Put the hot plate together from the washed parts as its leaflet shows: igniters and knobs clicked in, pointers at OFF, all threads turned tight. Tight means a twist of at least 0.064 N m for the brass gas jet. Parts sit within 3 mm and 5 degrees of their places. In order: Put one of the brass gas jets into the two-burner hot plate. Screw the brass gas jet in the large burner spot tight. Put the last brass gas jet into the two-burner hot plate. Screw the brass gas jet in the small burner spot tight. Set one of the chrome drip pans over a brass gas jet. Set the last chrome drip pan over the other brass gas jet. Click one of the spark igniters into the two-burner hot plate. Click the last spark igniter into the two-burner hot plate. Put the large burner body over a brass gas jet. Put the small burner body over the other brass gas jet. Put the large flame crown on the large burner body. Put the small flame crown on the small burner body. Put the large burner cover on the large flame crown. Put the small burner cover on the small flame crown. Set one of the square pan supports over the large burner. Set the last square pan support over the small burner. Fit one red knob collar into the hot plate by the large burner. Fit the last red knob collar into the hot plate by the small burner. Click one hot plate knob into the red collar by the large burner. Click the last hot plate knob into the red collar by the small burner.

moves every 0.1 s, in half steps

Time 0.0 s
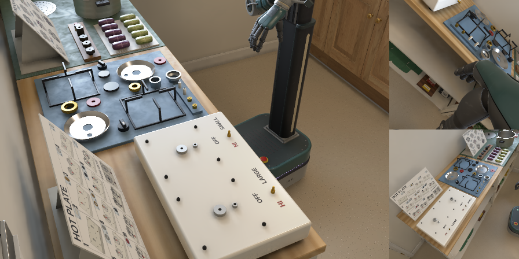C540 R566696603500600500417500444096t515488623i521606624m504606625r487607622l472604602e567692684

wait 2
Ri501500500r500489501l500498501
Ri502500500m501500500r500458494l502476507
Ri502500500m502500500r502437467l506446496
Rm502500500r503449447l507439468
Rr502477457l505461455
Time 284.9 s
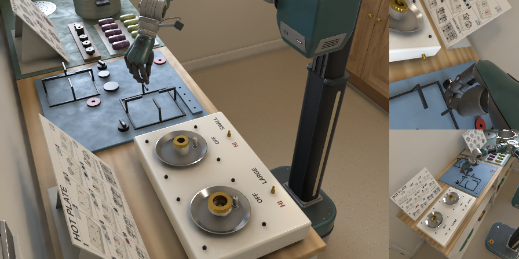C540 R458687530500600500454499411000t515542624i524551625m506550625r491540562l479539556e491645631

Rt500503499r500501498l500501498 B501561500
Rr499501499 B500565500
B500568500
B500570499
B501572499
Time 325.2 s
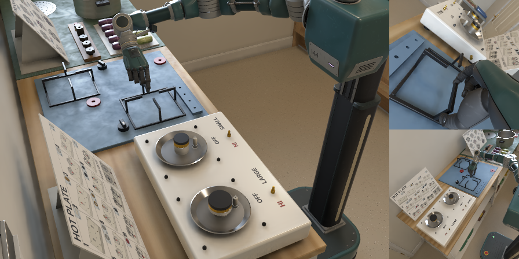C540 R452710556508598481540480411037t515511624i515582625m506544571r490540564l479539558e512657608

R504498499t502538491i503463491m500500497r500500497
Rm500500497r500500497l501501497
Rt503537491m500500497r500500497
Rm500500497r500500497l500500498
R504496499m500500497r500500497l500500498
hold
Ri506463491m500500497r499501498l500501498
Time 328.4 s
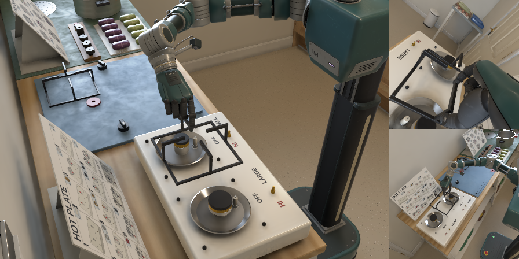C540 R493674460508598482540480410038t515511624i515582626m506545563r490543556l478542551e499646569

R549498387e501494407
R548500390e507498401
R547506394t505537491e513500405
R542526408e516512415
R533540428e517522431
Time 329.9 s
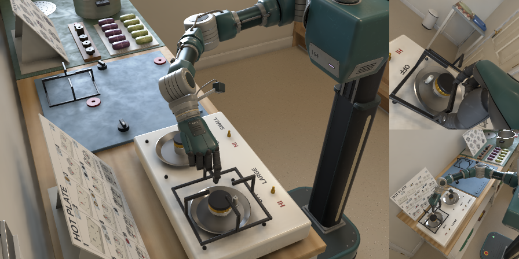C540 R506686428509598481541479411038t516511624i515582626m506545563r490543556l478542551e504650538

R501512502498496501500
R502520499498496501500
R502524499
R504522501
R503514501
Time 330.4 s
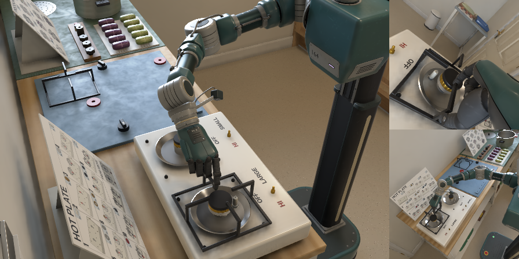C540 R506691428509598481543479412038t516511624i515582626m506545563r490543556l478542551e505653538

R503508501
R503506501
hold
hold
hold
Rt500537491
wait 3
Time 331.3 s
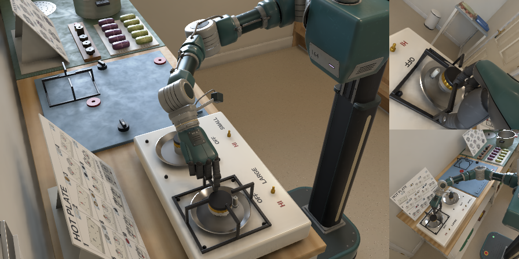C540 R506693428509598481543479412038t516511624i515582626m506545563r490543556l478542551e505654538

R503496503
hold
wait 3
R503500501500500500500t500528495i503472495
Rt500510499i501490499
R503500503t500499500i500501500
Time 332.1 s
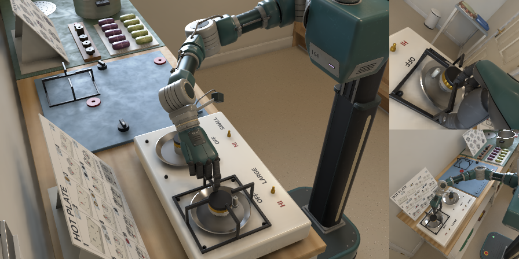C540 R506694429509598482543480412039t516511624i515584625m506545563r490543556l478542551e505654538

Rt500499500i500501500
Rt500498500i500501500
R503496501t500498500i500501500
R502494499t500494500i500504500m500500502r500499501l500499501
R502494499t500495500m500499505r500499502
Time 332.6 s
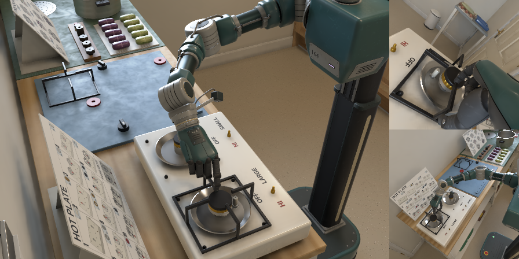C540 R505693429509598481543479412046t516506624i514589625m506545564r490542556l478541551e505654538

Rt499498500m500500506r500498506l500499504
Ri500499500m500500506r500499504
Rt499502500i500497500m500500506r500497504l501499506
Rr500498503
Rm500499503r500499503l501499504
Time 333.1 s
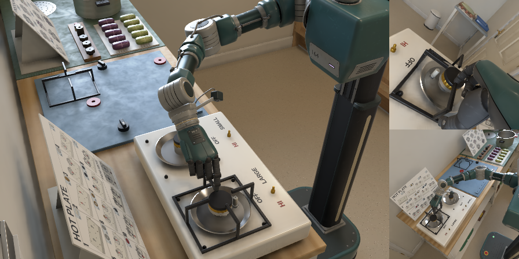C540 R505693429509598481543479412045t515506624i514587625m506544573r490539563l478539558e505654538

R504500499r500500502
Rr500500502
R504500499r500501502
hold
R504500499
hold
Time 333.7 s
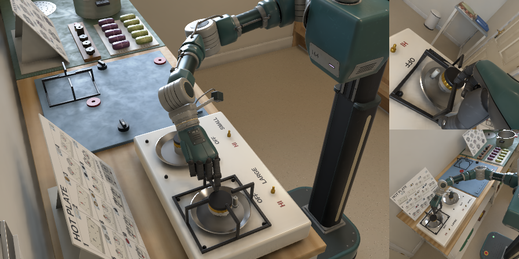C540 R506693429509598481543479412044t515506624i514587625m506543574r490540566l479539559e505654538

R504494499
R502486499e499486496
R502472499
R503456501
R504448501
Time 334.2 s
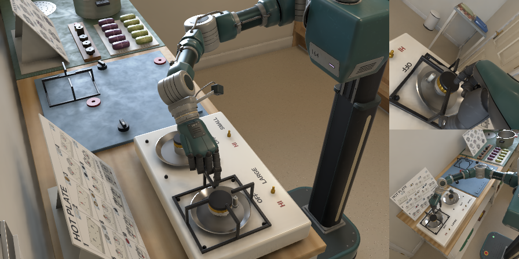C540 R506686429509598481543479412044t515506624i514587625m506543574r490540566l479539559e504651538

R504452499
R504466499t500498500i500502500
R502482499
R502494499
hold
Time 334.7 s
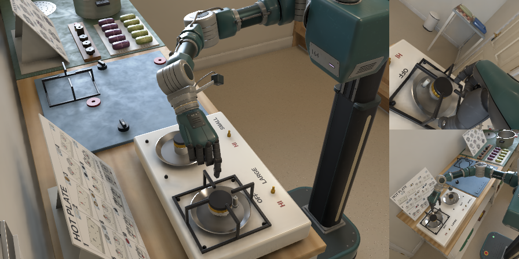C540 R506680429509598481543479412047t515505624i514589625m506543574r490540566l479539559e504647538

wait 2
B500496500
B500486500
B500474500
B500467500
B500470500
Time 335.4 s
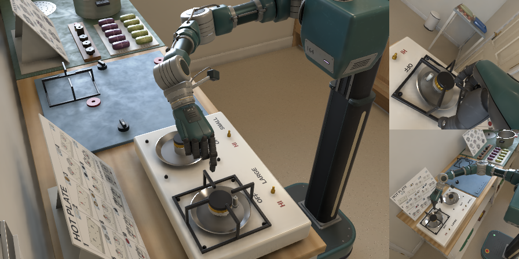C540 R502680436509598481543479412047t515504624i514589625m506543574r490540566l479539559e500647546

B500482500
hold
hold
hold
hold
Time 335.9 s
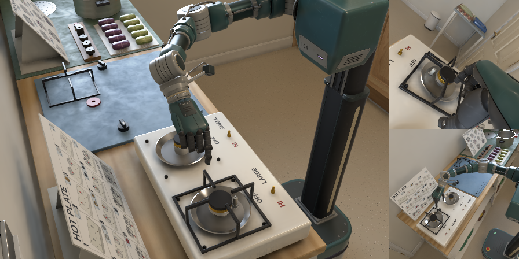C540 R501680440509598482543480412047t515504624i514589625m506543574r490540566l479539559e498647549

hold
hold
hold
hold
R494502513500504500500
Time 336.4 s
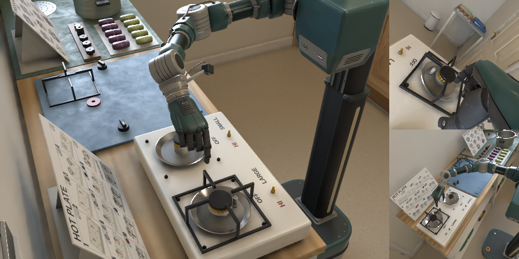C540 R500680441509598481543479412047t515504624i514589625m506543574r490540566l479539559e498647550

R480504530500510500500
R460506557500518500500
R446508579500526500500
R436510593500530500500e484500598
R433512596500532500500e490492604
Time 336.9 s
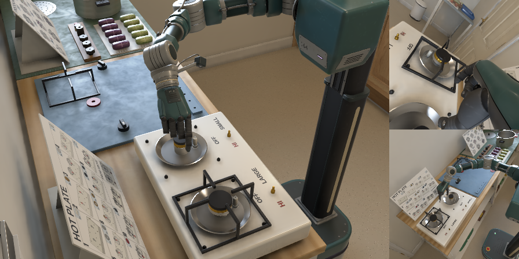C540 R488682456505598480526479406047t515504624i514589625m506543574r490540566l479539559e494648568

R431512596500532500500
R431512596502532499500
R431512596502532499500
R431512596501532502500
R429512599501532502500e516496581
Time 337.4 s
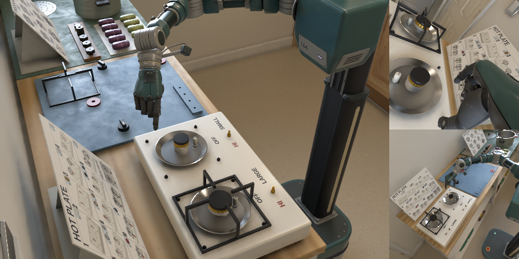C540 R468685482499598479498479402047t515504624i514589625m506543574r490540566l479539559e495648593

R431510598500532500500e518492574
R431510596502532499500
R431510596502532499500
R428510595500534500500
R429510597500534500500
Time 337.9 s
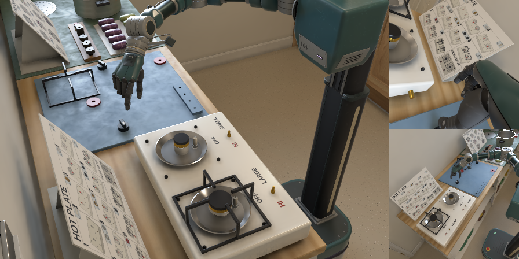C540 R448688508494598480469479407047t515504624i514589625m506543574r490540566l479539559e500647611

R431512596501532502500e521496544
R431512596501532502500e519492538
R431510596501532502500
R431510596502532499500
R431510596502532499500
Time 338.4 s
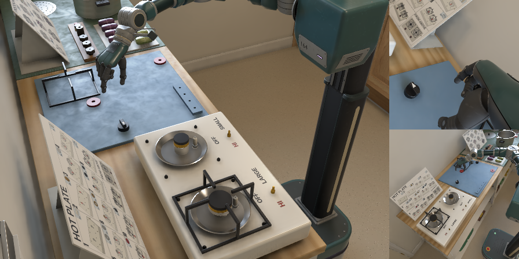C540 R431691531488598482446479419047t515504624i514589625m506543574r490540566l479539559e505646621

R429510597501534502500
R431510596501534502500e505496509
R431510596501532502500
R430510595501532502500
R430512595503532501500
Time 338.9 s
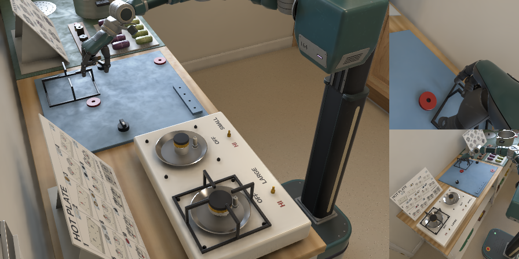C540 R409695560484598487422479441047t515504624i514589625m506543574r490540566l479539559e506647622

R433508591503532501500
R440508585501530502500
R455506563500522500500
R473502540500514500500
R489500516
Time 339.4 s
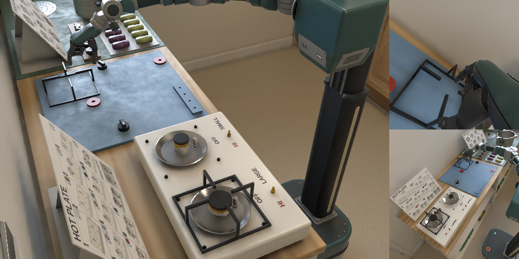C540 R394697579482598491411480459047t515504624i514589625m506543574r490540566l479539559e504648617

hold
R503498497503502501500
hold
hold
R506508500
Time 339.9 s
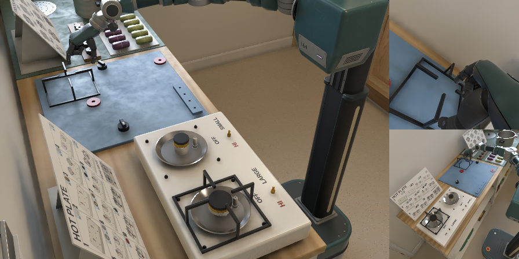C540 R393698580481598492410479461047t515504624i514589625m506543574r490540566l479539559e503648616

R507518502
R507524502
R504522501e499510492
R504514501e498504492
hold
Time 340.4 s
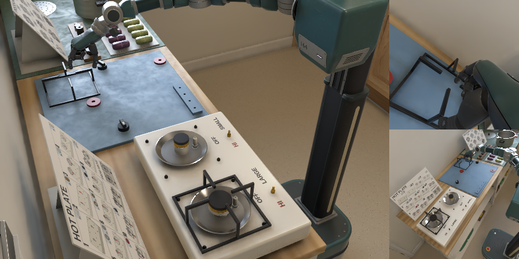C540 R394703581481598492410480460047t515504624i514589625m506543574r490540566l479539559e503650616

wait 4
R505496496
hold
hold
R506496498
hold
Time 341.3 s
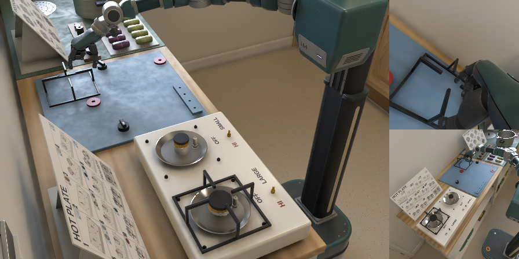C540 R394703580481598492411479460047t515504624i514589625m506543574r490540566l479539559e503650616

hold
R504512499
R504524501
R506528498
R506522498t500502500i500498500
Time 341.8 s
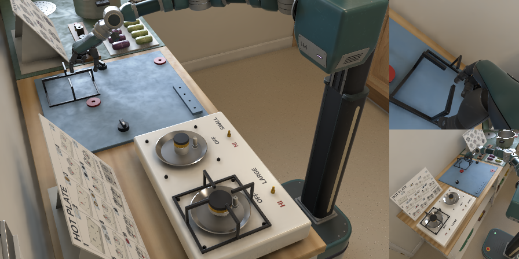C540 R394708580481598492410480460047t515504624i514589625m506543574r490540566l479539559e503652616

R506512498t500508500i500492500
R504504499t500511500i500488500
Rt500511500i500489500
Rt501505500i501494500
Rt501519498i502481498m500500497r500500498l500500498
Rt503533494i504468493r500500497
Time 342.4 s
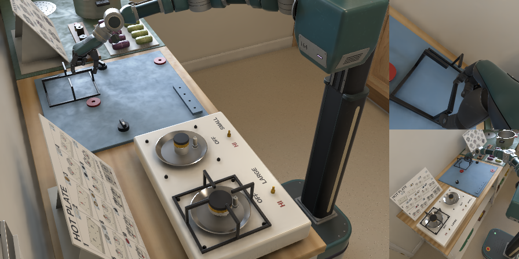C540 R394709581481598492410480460039t515509625i515583626m506543574r490540566l479539559e503653615

Rt503536493i504465492m500500497l501500497
Rt503537491i504463490m500500497r500500497
R506496498m500500497r500500497l501501498
R506488498m500500497r500500497l501501498
R506474498m500500497r500500497l500500498
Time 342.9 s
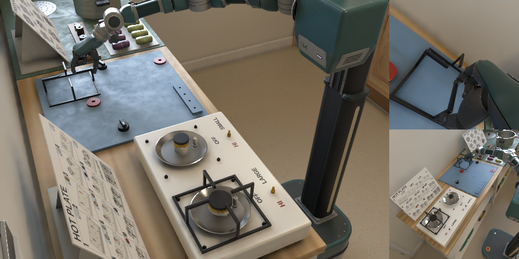C540 R394709580482598492410480460037t515511624i514582625m506543568r491540560l479540555e503653615

R510452492499496503500m500500497r500500497l500500498
R518436484499492503500
R536436463499484503500m500500497r499501498l500501498
R551446445499476503500
R563456429499468503500e512486523
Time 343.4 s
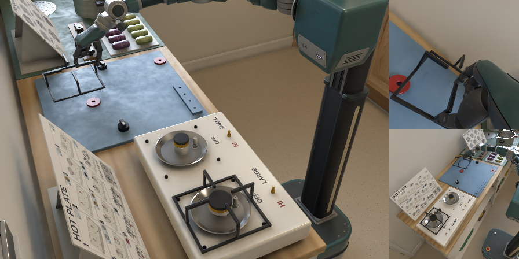C540 R402696572482598490417480448037t516511624i513582625m506543564r490541557l479541552e506648621

R569462423498464501500t501537492m500501499r500501499l500501499e510490518
R572462419498462501500e509490514
R572464419498462501500
R572464419498464501500t501537491m500501500r500502499
R572464419498464501500
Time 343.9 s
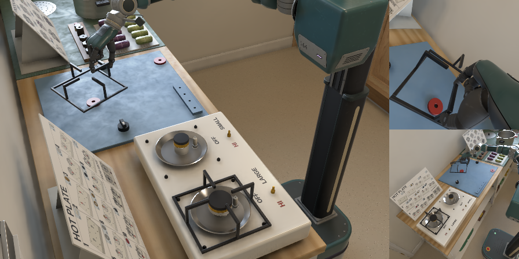C540 R418688554486598485436480426038t514510624i513582625m506545563r490542556l478542551e508645625

R572464419498462501500
R572464419498462501500
R572464417497462499500e487496481
R572464419497462499500e484494476
R572464419498464501500e483494474
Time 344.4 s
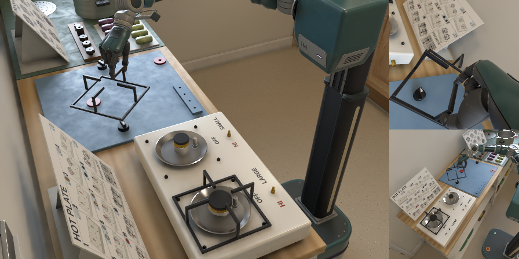C540 R439679531493598481467480408038t513510624i514582625m506545563r490543556l478542551e506644621

R571466420498464501500
R572472419498462501500
R571478420497462499500
R571488422497464499500
R571492422497464499500e481506454
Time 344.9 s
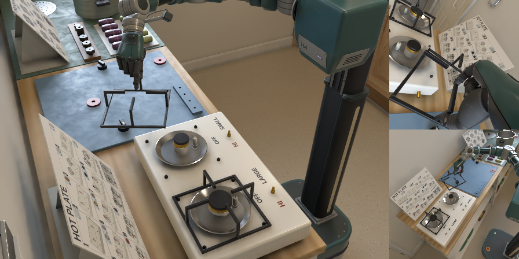C540 R457674510500598480499480402038t513511624i514582625m506545563r490543556l478542551e500644611

R573496421498464501500e477504444
R571496420498464501500e478504438
R571502420497464499500e481510437
R566506426497466499500e483512434
R559524436497470499500e490524444
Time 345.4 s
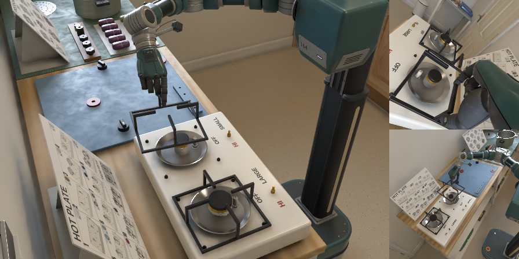C540 R475676490506598481531480407038t513511624i514582625m506545563r490543556l478542551e495645596

R547542451498476501500e493526452
R531544467497486499500
R519534481497492499500
R510516492
hold
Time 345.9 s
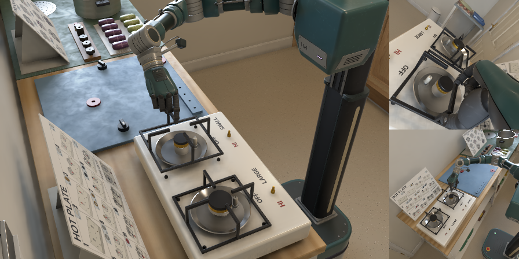C540 R481685484509598482540480411038t513511624i514582625m506545563r490543556l478542551e495651588

hold
hold
Rt504537492
hold
R502496499
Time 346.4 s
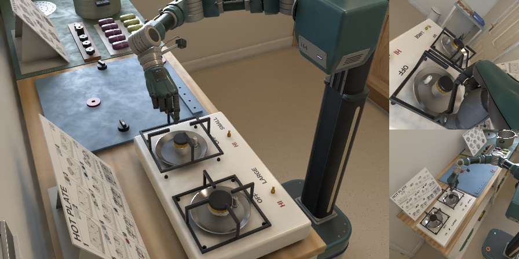C540 R481685484509598482540480411038t514510624i514582625m506545563r490543556l478542551e495651588

hold
R503498501
hold
hold
hold
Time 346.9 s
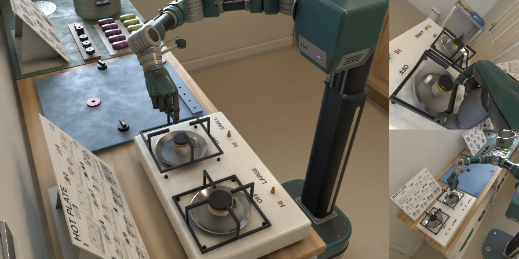C540 R480685484508598482540480411038t514510624i514582625m506545563r490543556l478542551e495651588

R504498499
R506504500497498499500
R509514501
R509522501
R506526500
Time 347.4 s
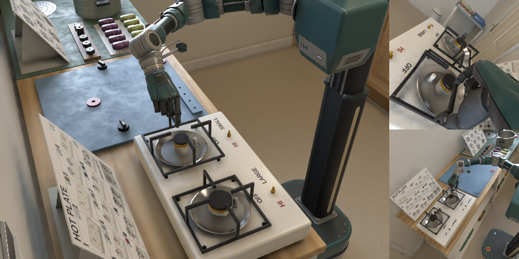C540 R481689484509598481541479411038t514510624i514582625m506545563r490543556l478542551e495653589

R504524499
R502516499
R502508499
R504500499498500501500
R504498501
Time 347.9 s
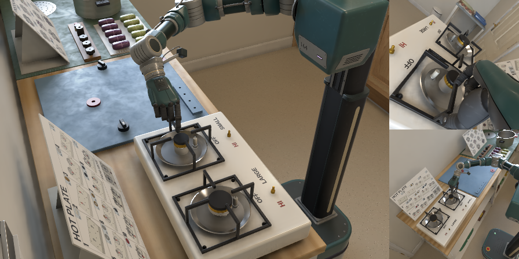C540 R481693484509598481541479411038t514510624i514582625m506545563r490543556l478542551e495655589

hold
hold
R501496497
R501498497500500500500t502529495i504472495
Rt500510499i501490499
R504500499t500499500i500501500
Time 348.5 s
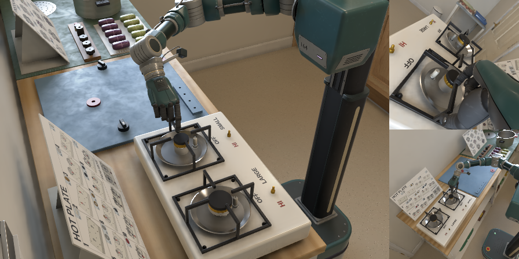C540 R481693484508598482541480411039t514510624i514582625m506545563r490543556l478542551e495655588

Rt500499500
Rt500499500i500502500
R502496499t500499500i500502500
R502494499t500495500i500505500m500499502r500499501l500499501
Ri501505500m500499505r500499502l500499504
